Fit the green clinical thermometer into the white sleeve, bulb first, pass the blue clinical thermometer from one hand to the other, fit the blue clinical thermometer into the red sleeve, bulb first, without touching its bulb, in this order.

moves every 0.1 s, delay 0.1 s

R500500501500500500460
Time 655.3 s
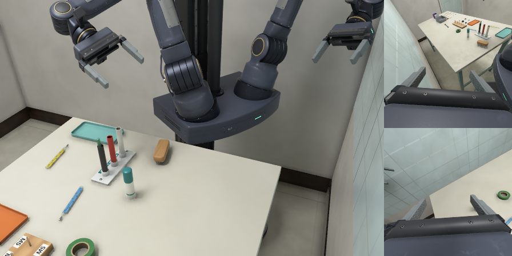C534 R461592442573545448434524429110e469544529 L602595468440551438445530578110e606542572

R497505499501501503460
R491513496504502507460 L500499501
R486521493506503510500
R482527491507503513500
R480529490508504515460
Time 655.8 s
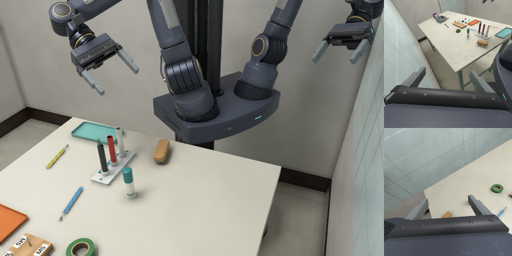C534 R457599440565556449429521432093e470543525 L602595468440551438445530578110e606542572

R479529491509504515460
R479529491509504516460
R479529491508504516473
R479529491508505515500
R480529491508504515500
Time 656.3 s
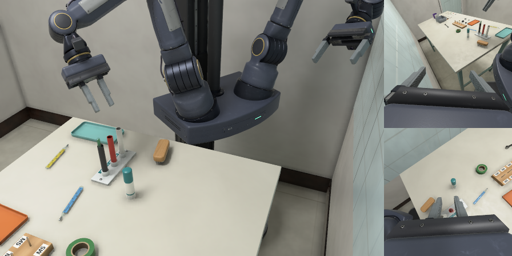C534 R445615434542579456420509440030e471541514 L602595468440551438445530578110e606542572

R483531492507503513500
R488533492505503510500
R493531493503502507500
R499525495502501503500
R502520497
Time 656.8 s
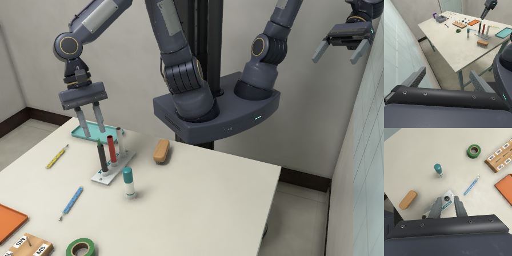C534 R438632430524590463417500445030e472541501 L602595468440551438445530578110e606542572

R502515498
R502509499
R501504500
R501501500
R500500501
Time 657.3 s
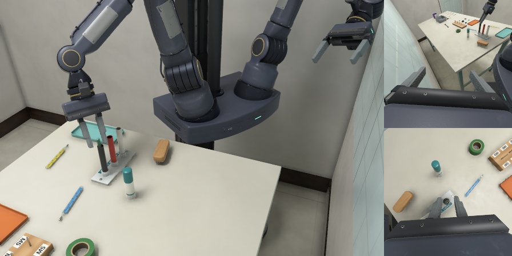C534 R439638429524590464417500445030e472541495 L602595468440551438445530578110e606542572

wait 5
R500499501
hold
hold
R502497502499500500479
R504496503
hold
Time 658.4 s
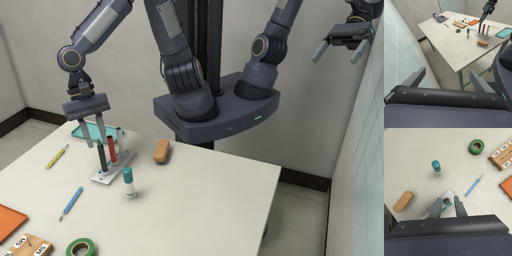C534 R440638429524590463417500445030e472541496 L602595468440551438445530578110e606542572

R501499501
hold
R500499501500500500497
hold
hold
R500490501
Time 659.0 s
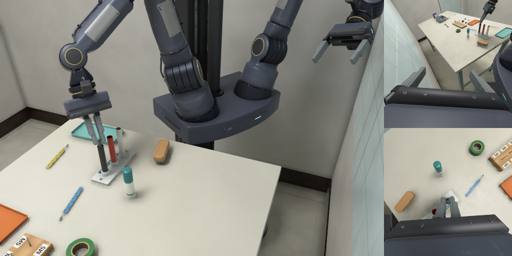C534 R440637429524590463416500445010e472541497 L602595468440551438445530578110e606542572

R500479501
R500470501
R500465501
R500462501
R500460501
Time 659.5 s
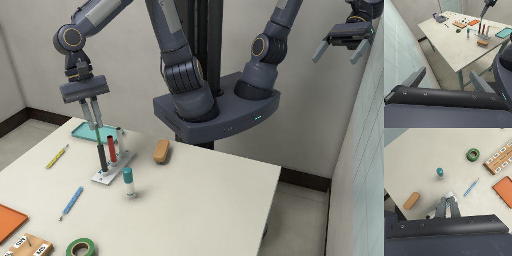C534 R440623429524590463416500445010e472540506 L602595468440551438445530578110e606542572

R502461504
R504465509
R509478521501500500500
R514492532
R516499538
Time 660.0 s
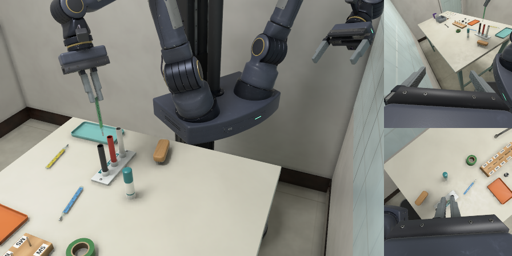C534 R443607436524590464416500445010e474541518 L602595468440551438445530578110e606542572

R516501537501500501500e511508540
R511504526
R507507515
R503506507
R501504504 L500500500
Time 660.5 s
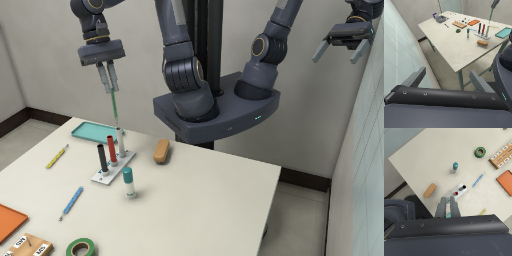C534 R449609450523591464416499445010e479544535 L602595468440551438445530578110e606542572

hold
hold
R500499500
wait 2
R500505500
R500511500
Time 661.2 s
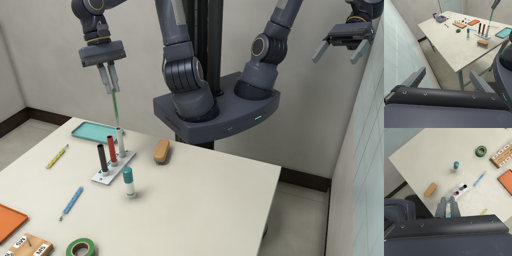C534 R449610450523591464416500445010e479544535 L602595468440551438445530578110e606542572

R500514500
R500514501
R500514501
R500515501
R499518500
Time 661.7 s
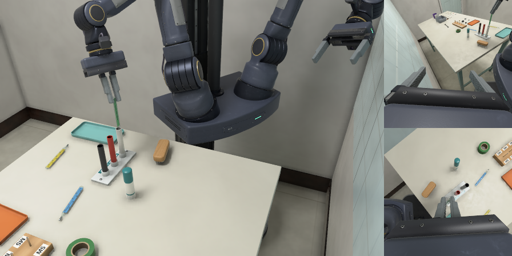C534 R449618450523591465416500445010e478544534 L602595468440551438445530578110e606542572

R500523500
R500525500
R500526501
R500523501
R500519501
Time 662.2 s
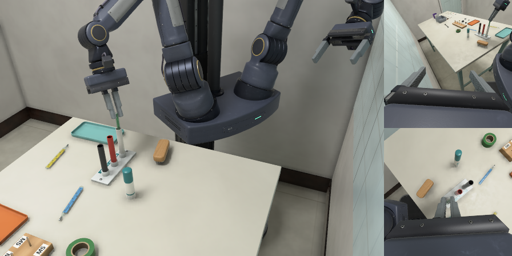C534 R449631450523591465416500445010e476543529 L602595468440551438445530578110e606542572

R499514501500500500500
R500510501
R500505500
hold
hold
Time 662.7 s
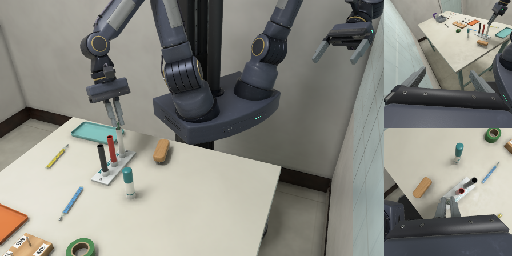C534 R449637450523591465416500445010e474542525 L602595468440551438445530578110e606542572

R500500501500500500518
hold
hold
hold
hold
hold
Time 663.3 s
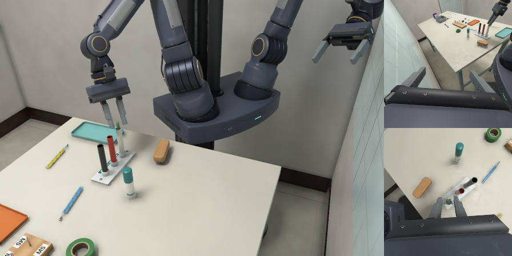C534 R449637450523591465416500445028e474542525 L602595468440551438445530578110e606542572

R500497500
R500486500
R499475499500501500500
R493469490500504501500e504501506
R487470478500508501500
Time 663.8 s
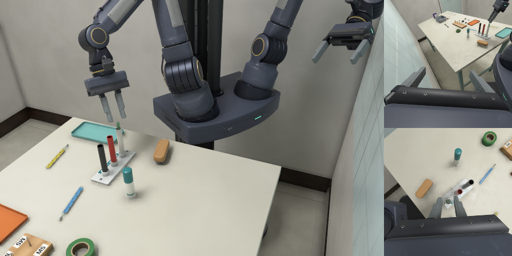C534 R449630450522591464415500447028e475542528 L602595468440551438445530578110e606542572

R481479466500512501500
R477488458501515501500
R475496454500517501500
R475501453498518501500
R475507454497518501500
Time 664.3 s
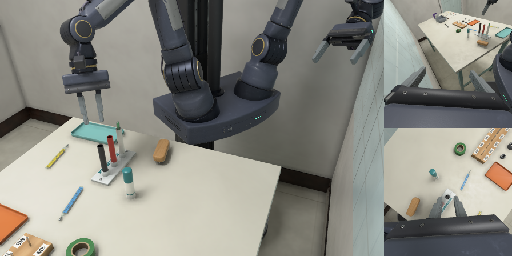C534 R437622428511591461405498470028e474540513 L602595468440551438445530578110e606542572

R475512456497517500500
R477521459497517500500
R480530465498516500500
R484539475499515500500
R488545484500513499500
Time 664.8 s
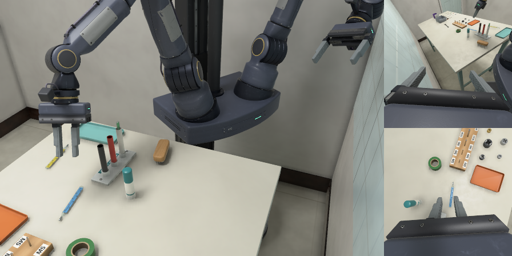C534 R426634406498590456400498501028e472543487 L602595468440551438445530578110e606542572

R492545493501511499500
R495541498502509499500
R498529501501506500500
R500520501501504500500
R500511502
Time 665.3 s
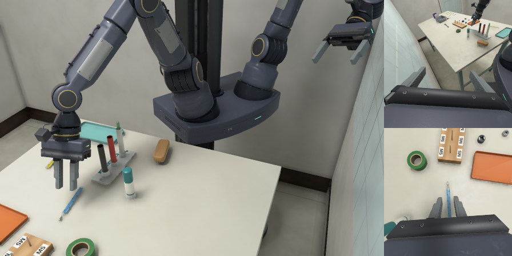C534 R422655402493591460402500518028e470550469 L602595468440551438445530578110e606542572

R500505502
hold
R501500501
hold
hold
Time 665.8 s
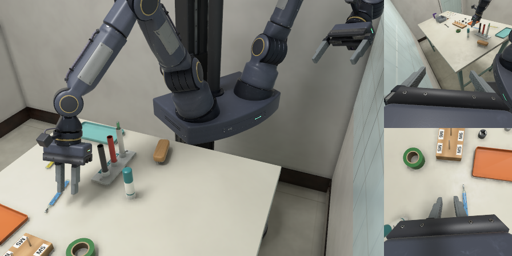C534 R423657403492591460402500519028e469552467 L602595468440551438445530578110e606542572

hold
R489498507497500501500
R479499514495500501500
R473504517494499501500
R475509514494499501500
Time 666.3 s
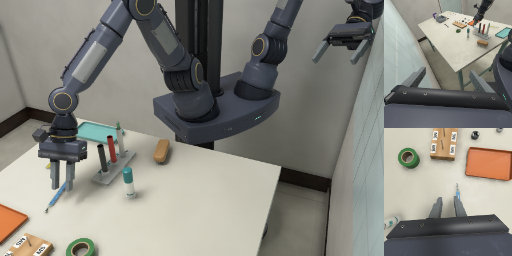C534 R417657406492589456402500519028e467552468 L602595468440551438445530578110e606542572

R483514507
R494518500
R499515497
R500511498
R500505499499500500500
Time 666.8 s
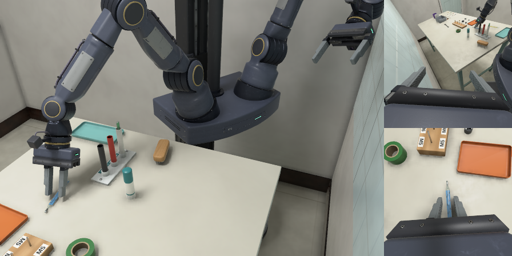C534 R411666407491587452402500518028e461556465 L602595468440551438445530578110e606542572

R500501500
hold
hold
R500498501500500500482
hold
hold
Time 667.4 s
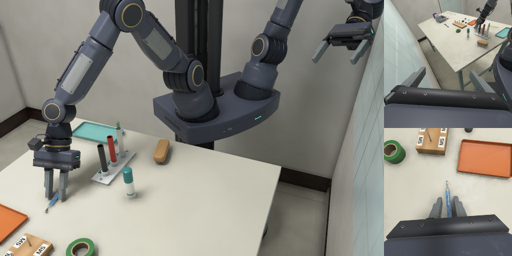C534 R410667407491587452402500518028e460557464 L602595468440551438445530578110e606542572

R500499501
hold
R500499501500500500497
hold
hold
R500497501500500501500
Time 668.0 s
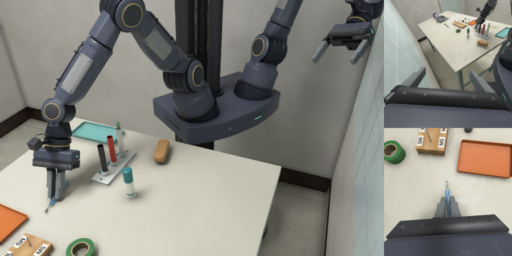C534 R410667407491587452402500518011e460557464 L602595468440551438445530578110e606542572

R500488501499497504500
R499478501499494507500
R497472499499491510500
R495470497499489513500
R494471497499488515500
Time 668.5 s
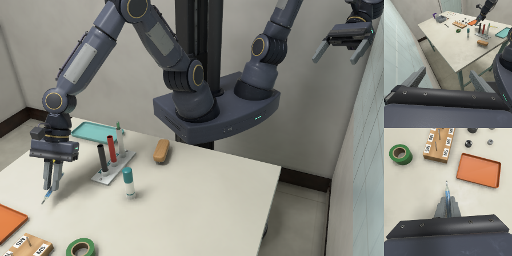C534 R409657406486585449401488507011e463553469 L602595468440551438445530578110e606542572

R493473497499489515500
R492472496500489515500
R493472496500489515500
R493473496499490516500
R494475497499491515500
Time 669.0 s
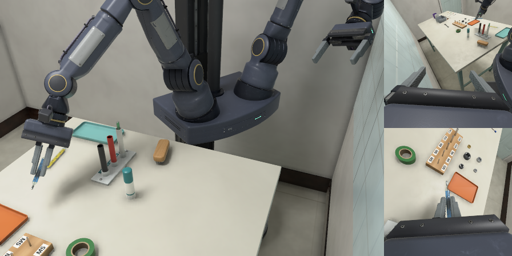C534 R405642404473579444409460487011e467548477 L602595468440551438445530578110e606542572

R497484498500494509500
R500494500
hold
hold
R499489501500496507500 L500499501500500500460
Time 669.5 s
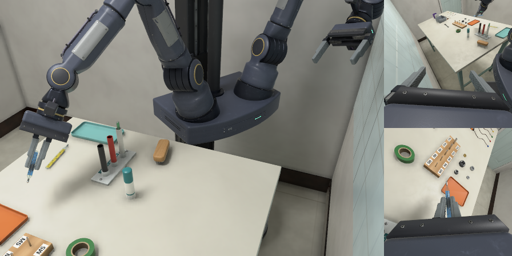C534 R404637403469575442415450481011e468546480 L602595468440551438445530578110e606542572

R498478500500491514500 L500499501500500500460
R500475500501490516500 L500500502500500500460
R502477502501490516500
R504479502502489515500 L501499501
R505480503503489515500 L501499501500500500460
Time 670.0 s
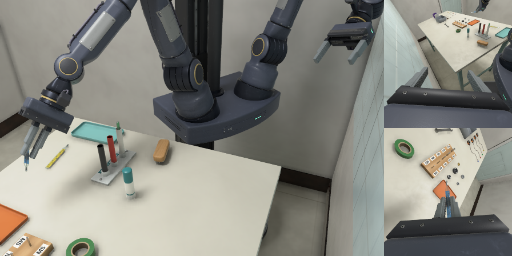C534 R404626403460567437435431468011e471543487 L602595468440551438445530578091e606542572

R507483503503489514500 L500500501500500500460
R509485505503488514500 L500500501499500500460
R510487505504487514500 L500499501499500500469
R512490505504487513500 L500499501500500500500
R513491506504487512500 L500499501
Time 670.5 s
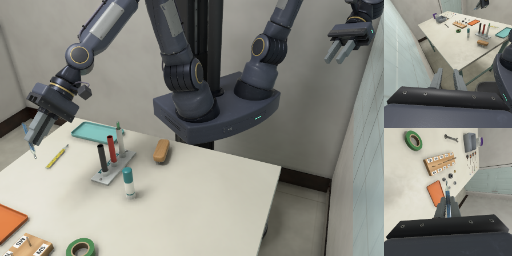C534 R409618405458560432465420451011e474541496 L602595468440551438445530578024e606542572

R514492507504486511500
R514493507505485511500
R515494507504485511500
R515495508503485510500
R515495507502485510500
